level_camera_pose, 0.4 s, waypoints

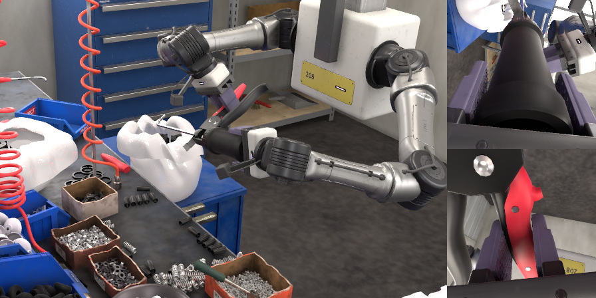R 43 559 1417, 57 82 5, -57 35 75, 23. L 71 571 1204, -48 27 83, -14 -96 24, 63. Camera 1601, 3 43 90, 100 -6 0
R511640604557582505443535575023 L518643551452527583486404524063

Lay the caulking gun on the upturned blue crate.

R510640605557582505443534575000 L517643551452527584486404523092
